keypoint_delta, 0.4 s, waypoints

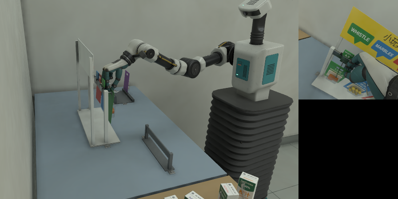R -150 389 1070, -13 96 -24, -88 -22 -41, 0, tips 15 39 124, 24 53 126, 6 52 126, -10 43 56, -22 42 51. Base. Camera 606, 2 37 93, 100 -6 0

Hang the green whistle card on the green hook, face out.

R501499500536510516464491482t500479500i500520500m500522499r500497505l500498505 B500500500
